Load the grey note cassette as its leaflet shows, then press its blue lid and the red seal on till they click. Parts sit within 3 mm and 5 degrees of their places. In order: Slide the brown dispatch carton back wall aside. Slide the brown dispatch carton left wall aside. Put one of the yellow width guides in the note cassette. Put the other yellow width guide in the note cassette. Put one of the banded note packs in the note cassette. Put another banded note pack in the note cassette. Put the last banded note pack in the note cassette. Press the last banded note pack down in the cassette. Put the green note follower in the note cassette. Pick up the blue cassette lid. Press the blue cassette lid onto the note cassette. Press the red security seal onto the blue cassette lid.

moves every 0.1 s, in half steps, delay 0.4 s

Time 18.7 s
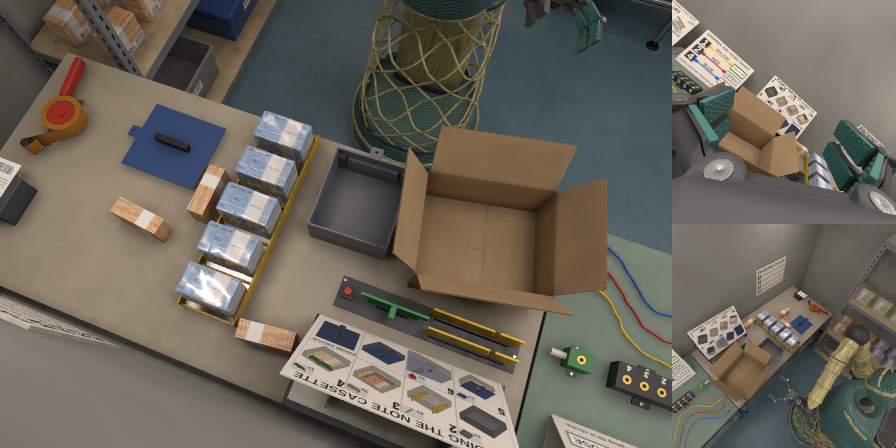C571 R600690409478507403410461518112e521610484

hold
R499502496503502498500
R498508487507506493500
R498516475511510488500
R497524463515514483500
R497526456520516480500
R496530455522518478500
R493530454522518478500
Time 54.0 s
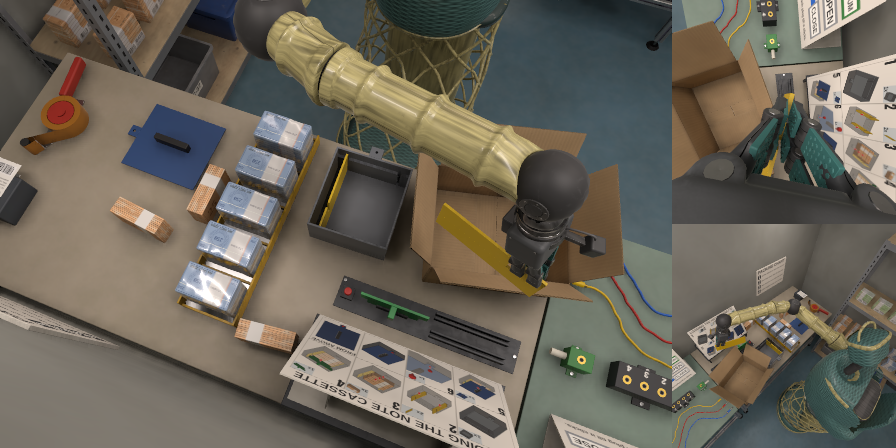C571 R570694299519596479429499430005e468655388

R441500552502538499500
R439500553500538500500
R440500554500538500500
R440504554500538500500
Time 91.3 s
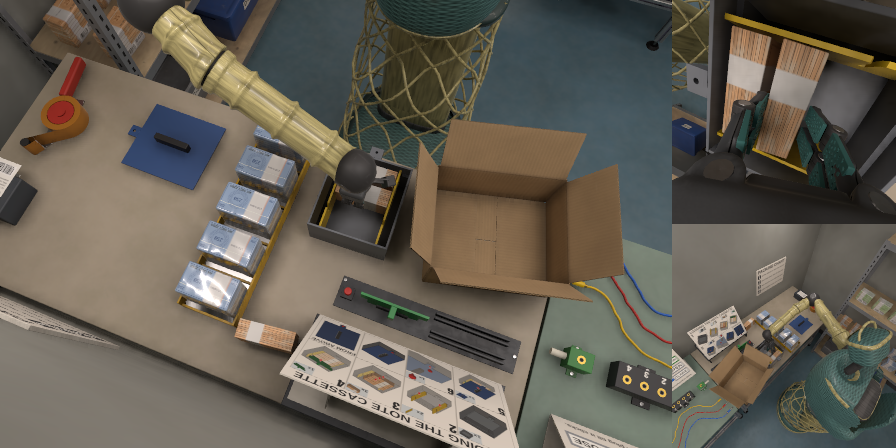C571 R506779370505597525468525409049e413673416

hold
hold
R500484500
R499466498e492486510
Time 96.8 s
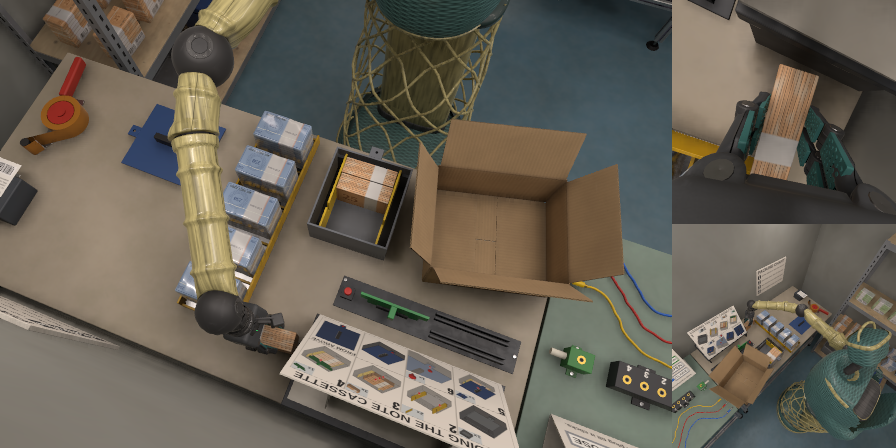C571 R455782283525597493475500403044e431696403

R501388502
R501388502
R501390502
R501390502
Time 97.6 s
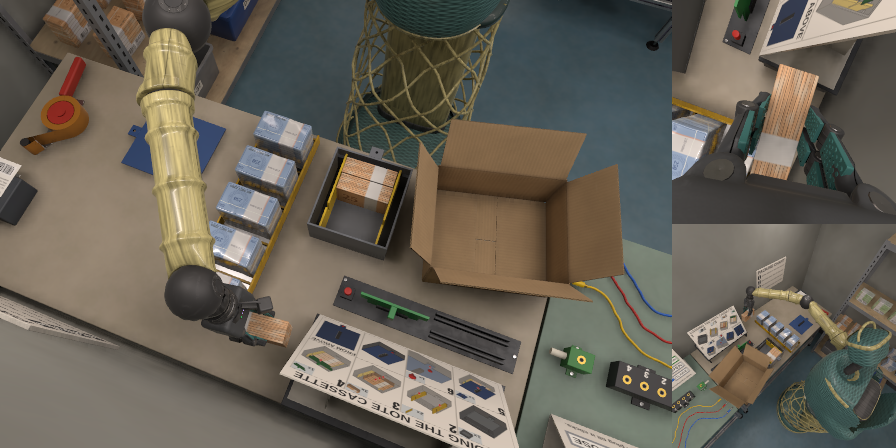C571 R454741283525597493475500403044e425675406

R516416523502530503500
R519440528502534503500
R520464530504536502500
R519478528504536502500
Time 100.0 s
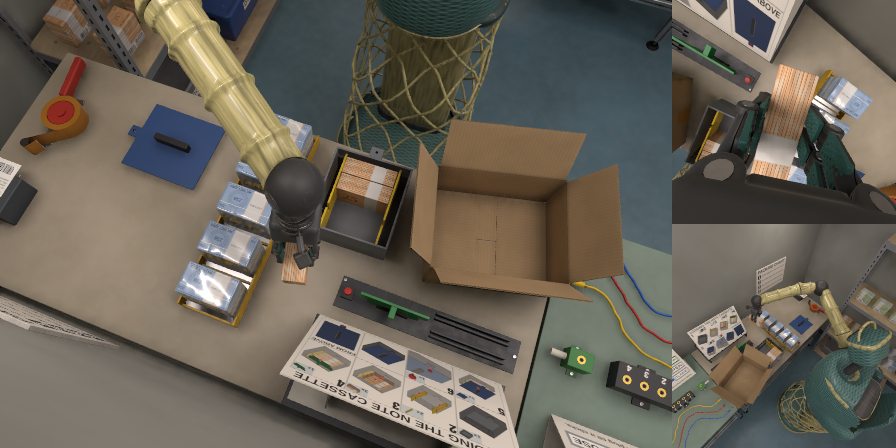C571 R476723316492599491401493514044e419637420

R520520530503536505500
R520518530502536503500
R520518530502536503500
R520520530504536502500
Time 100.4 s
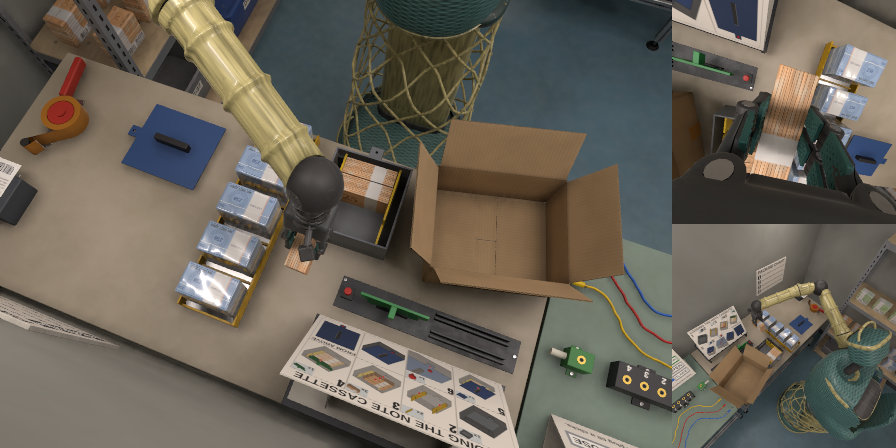C571 R480728322486599496409489540044e423634419

R520520530505536504500
R519522528503536505500
R521520527503536505500
R522518529502536503500
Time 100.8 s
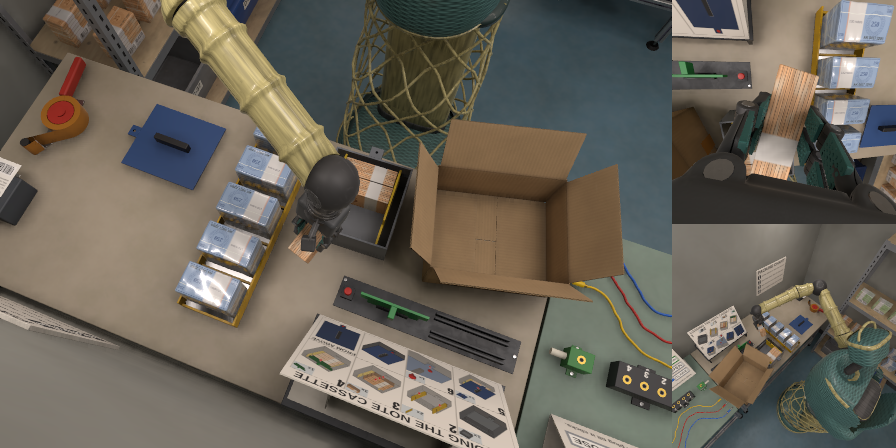C571 R484733328483599502424486563044e426632417

R520520530502536503500
R520520530504536502500
R520520530505536504500e509508489
R522520529503536505500
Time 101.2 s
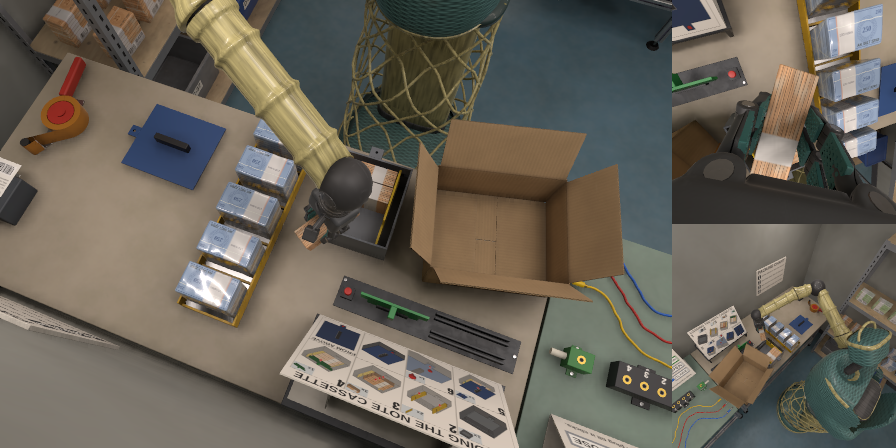C571 R488738334481598509444482581044e430631414

R522522529502536503500
R520518530502536503500
R520518530504536502500
R519518528504536502500
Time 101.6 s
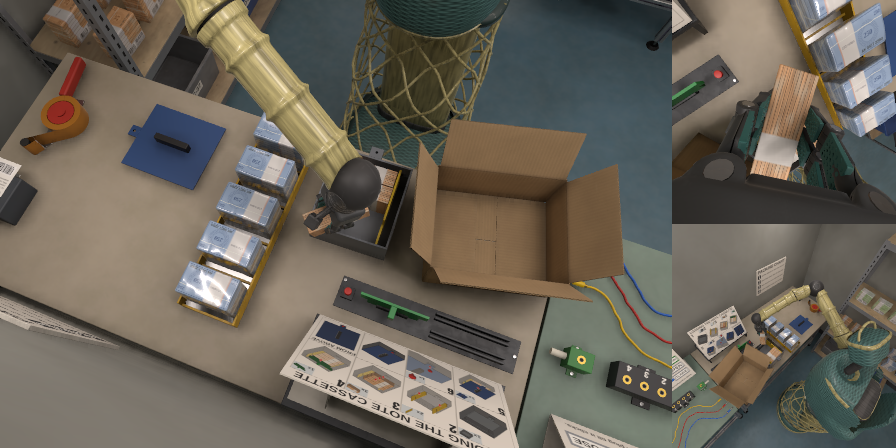C571 R492743341482597516469479593044e432631412

R519520528503536505500
R521520527503536505500
R521518527502534503500
R517516525504530502500
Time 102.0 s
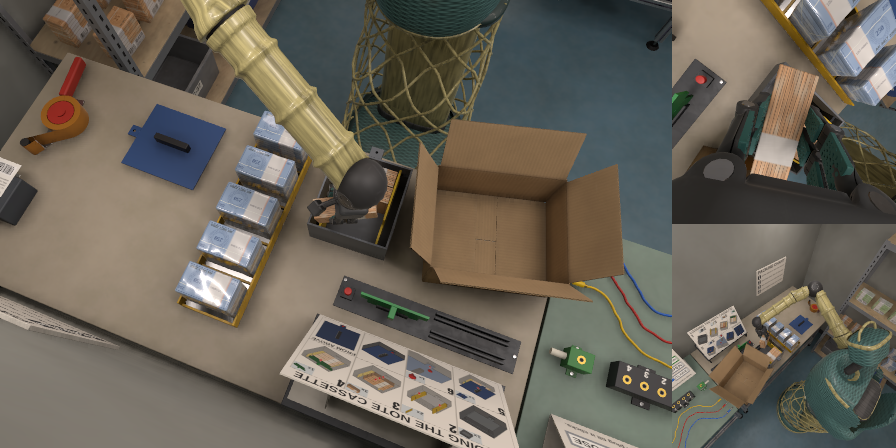C571 R497748347485596522496477597044e435632411

R512510518503522501500
R508506512501514502500
R503502505500508500500
R503498501500502500500
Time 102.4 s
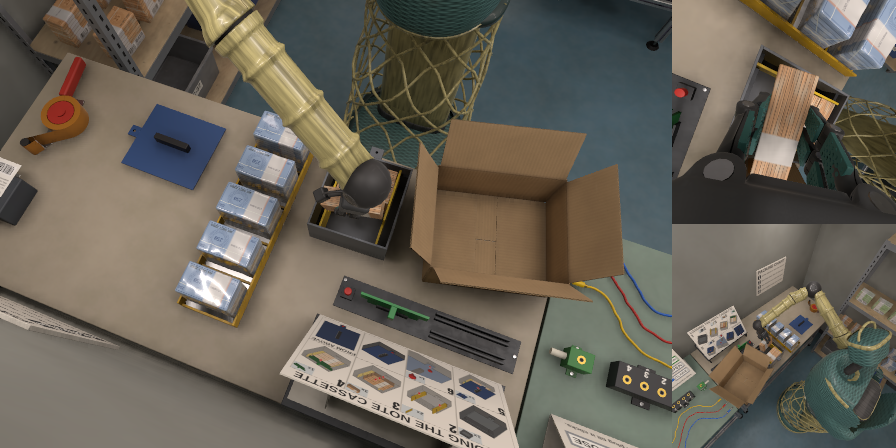C571 R501753353488595528522475594044e437632409

hold
hold
R500512500
R499524503502500499500
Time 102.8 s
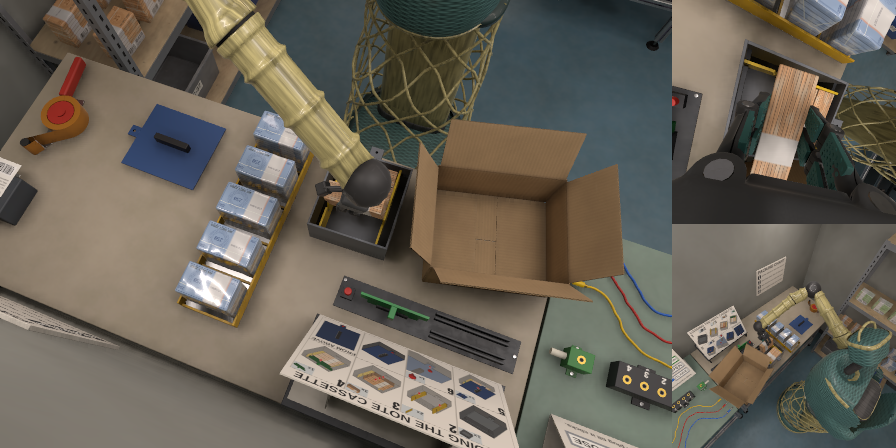C571 R502755355490595530531475592044e437632409

R499528503
R498522501
R497514502
R497506502
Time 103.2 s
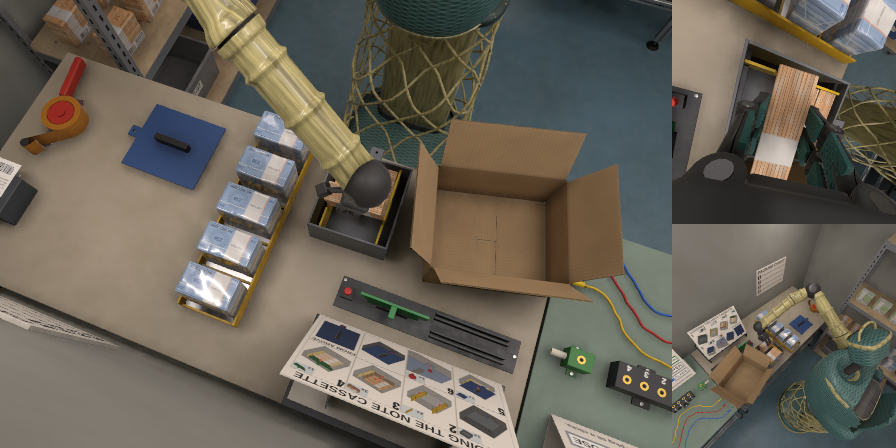C571 R502756355490595530531475592044e437633408

R498506501501500502500
R502510499502500503500
R506518498502500506500e514514486
R509522499503500508500
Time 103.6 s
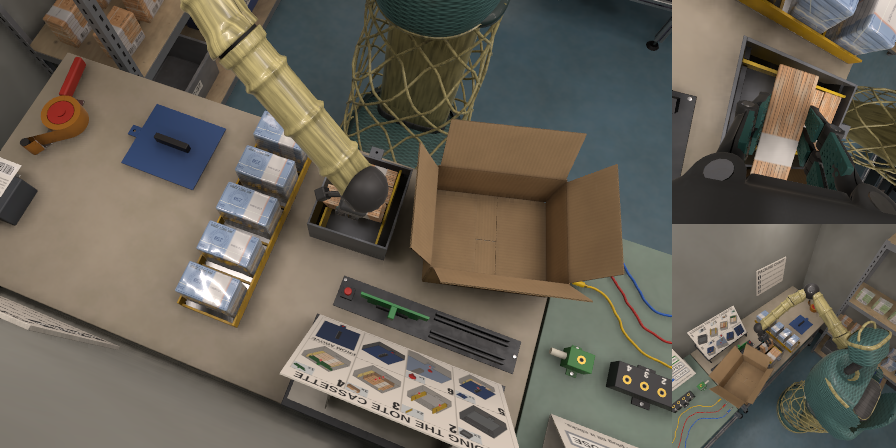C571 R501761355490595530531474592044e437636407

R507524500502500506500
R504526499501500504500
R503534501
R504542502
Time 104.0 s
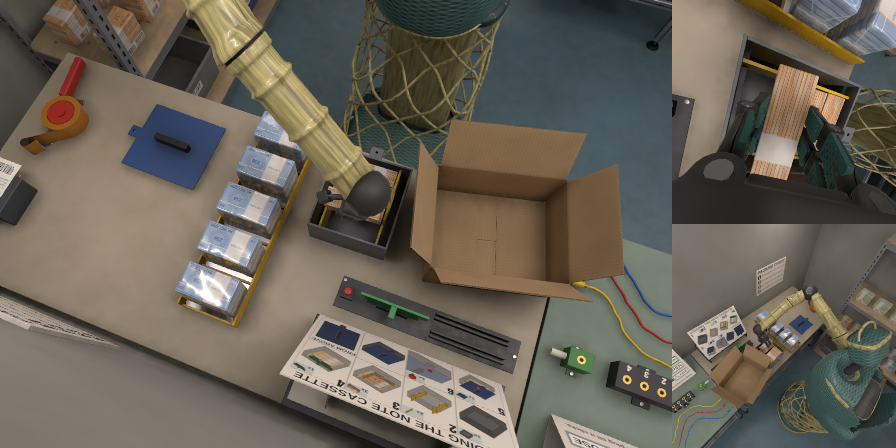C571 R502765355487594531532474591044e439638405

R503544505
R503538508
R503528508
R504518507
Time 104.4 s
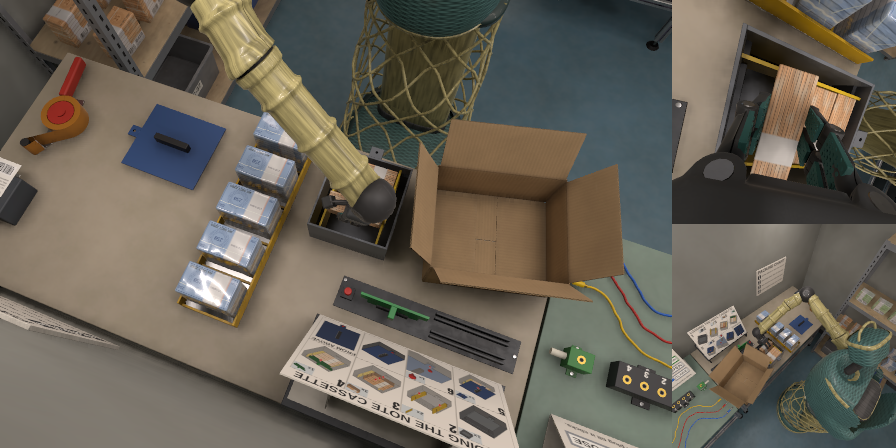C571 R503772355484593532532474591044e443642401

R502508503
hold
hold
R500500500500500500510
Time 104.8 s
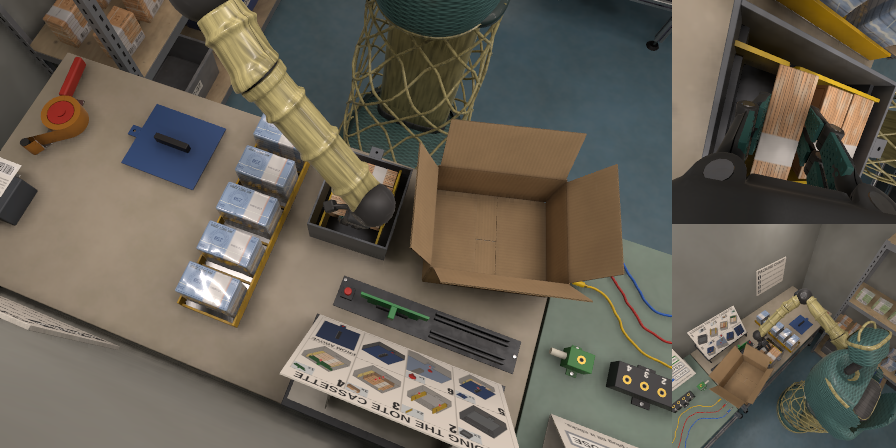C571 R503780357484593532532474591044e444647399

R500500500501500502505
hold
hold
R500496500
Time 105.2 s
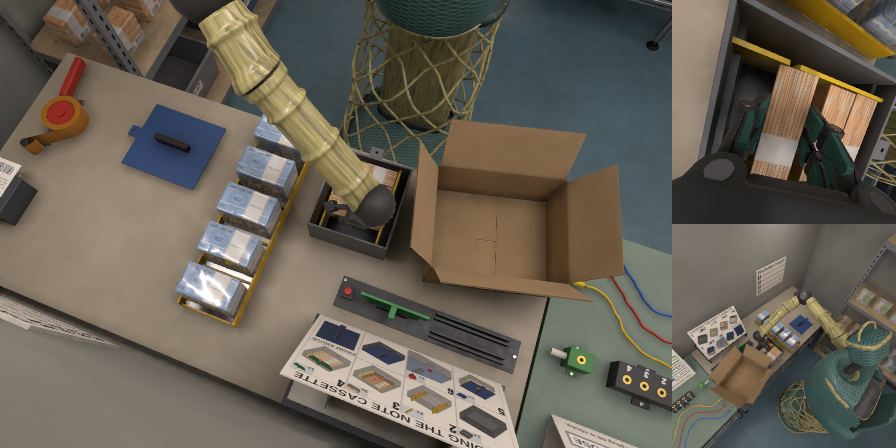C571 R503781357484593532532474591044e445648399

R500486500
R502482503
R504484509
R505486511
